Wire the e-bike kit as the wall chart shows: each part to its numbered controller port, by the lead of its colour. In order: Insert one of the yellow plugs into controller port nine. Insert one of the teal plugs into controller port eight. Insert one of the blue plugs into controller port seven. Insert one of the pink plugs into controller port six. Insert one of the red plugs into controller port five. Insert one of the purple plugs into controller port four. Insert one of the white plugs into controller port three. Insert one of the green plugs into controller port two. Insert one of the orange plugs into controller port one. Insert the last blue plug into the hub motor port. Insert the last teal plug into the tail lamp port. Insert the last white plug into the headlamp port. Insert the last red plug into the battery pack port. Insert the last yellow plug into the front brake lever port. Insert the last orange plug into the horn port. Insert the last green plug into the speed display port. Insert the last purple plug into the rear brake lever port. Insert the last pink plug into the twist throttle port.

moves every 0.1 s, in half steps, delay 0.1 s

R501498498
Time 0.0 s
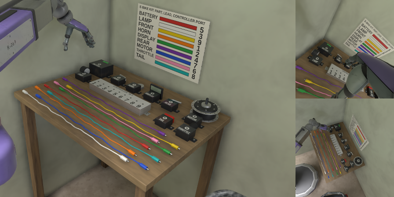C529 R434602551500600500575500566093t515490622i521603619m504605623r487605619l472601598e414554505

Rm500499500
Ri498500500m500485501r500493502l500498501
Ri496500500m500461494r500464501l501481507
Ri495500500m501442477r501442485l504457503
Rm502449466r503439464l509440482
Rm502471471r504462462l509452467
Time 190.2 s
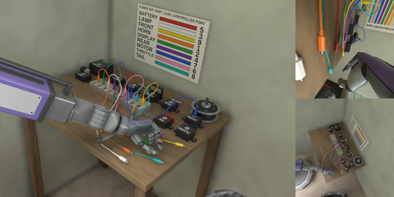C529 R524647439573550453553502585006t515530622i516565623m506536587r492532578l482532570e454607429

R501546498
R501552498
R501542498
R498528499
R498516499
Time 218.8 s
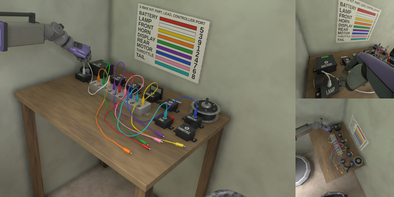C529 R436626579499588547599496510000t515535622i516561622m506536587r492532578l482532570e399583528

R565426395456482480500i500498500
R570448386456482480500t501508497i500497499m500500499l501500500
R572464380456482480500t500501500i500499500m500501500
R573478378457482478500t500501500i500499500m500501500
R573488377455480477500t500508497i501491498m500499498r500499497l501500498
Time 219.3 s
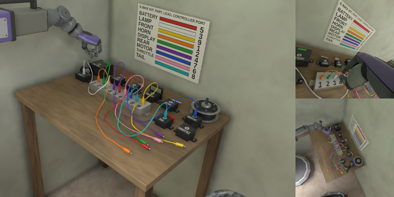C529 R453612552511599513595486529000t516539621i516559622m506537586r492532578l482532570e409565513

R574498375455482477500t500498500i500501500m500499500r499500500l500500501
R574506375455482477500i500502501
R573514377457482478500m500500501r500500501
R573520377456482480500
R573526377455482477500
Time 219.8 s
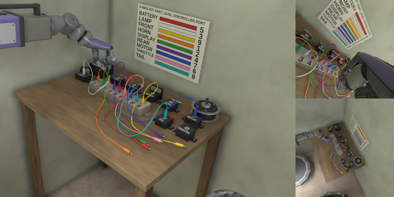C529 R472613520530593480585483550000t515537622i517558622m506536587r491531578l482532571e419566494

R571534378455482477500
R570540380457482478500
R568548381457482478500
R568558381455482477500
R564568386455482477500
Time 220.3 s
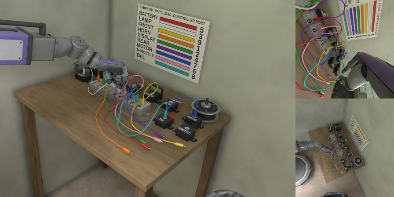C529 R491622489552573455573491568000t515537622i517559622m506536587r492531578l482532571e428578476

R561580394460484481500
R553590408469486486500
R540592427478492489500
R523584455489496494500
R511562478
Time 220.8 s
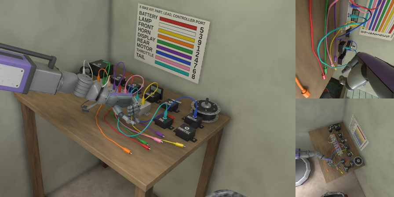C529 R505643465566550444564502577000t515537622i517559622m506536587r492531578l482532571e436604458

R504532493
R501510496
hold
hold
R494522500
R489544503
